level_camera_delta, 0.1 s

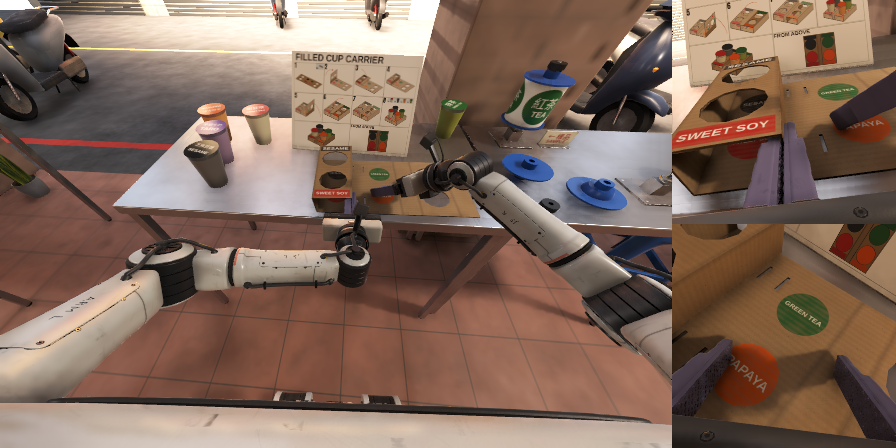R 166 445 520, -36 69 63, 87 0 49, 108. L 42 431 454, 4 26 97, 100 0 -5, 2. Base. Camera 1265, 0 77 64, 100 0 0

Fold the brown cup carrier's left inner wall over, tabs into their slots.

R501514498495500502500 L510508500499501499498 B500500500
